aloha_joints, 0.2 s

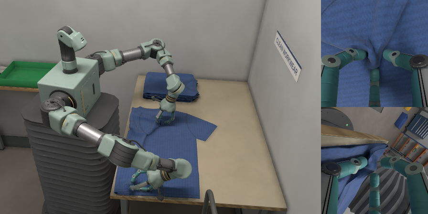R joints 88 23 -126 64 -104 140 -30, 402 -253 837, -83 -13 -54, -54 -8 84, 27, tips 0 -23 146, 18 10 146, -18 10 146. L joints 99 45 -118 105 131 -88 18, 416 244 833, -27 -4 -96, -48 87 9, 34, tips 0 25 146, 22 -13 146, -22 -12 146. Torso joints 318. Base. Camera 680 -1142 1936, -16 80 -58, 97 22 4
[1.720, 0.789, -2.057, 1.836, 2.290, -1.538, 0.323, 0.24, 0.000, 0.025, 0.146, 0.022, -0.013, 0.146, -0.022, -0.012, 0.146, 1.538, 0.409, -2.191, 1.114, -1.818, 2.449, -0.528, 0.19, 0.000, -0.023, 0.146, 0.018, 0.010, 0.146, -0.018, 0.010, 0.146, 0.318, 0.000, 0.000, 0.000]

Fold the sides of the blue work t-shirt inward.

[1.724, 0.792, -2.059, 1.846, 2.278, -1.535, 0.332, 0.34, 0.000, 0.033, 0.146, 0.028, -0.016, 0.146, -0.027, -0.016, 0.147, 1.542, 0.419, -2.176, 1.131, -1.819, 2.436, -0.505, 0.27, 0.000, -0.026, 0.147, 0.023, 0.013, 0.147, -0.023, 0.013, 0.147, 0.318, 0.000, 0.000, 0.000]
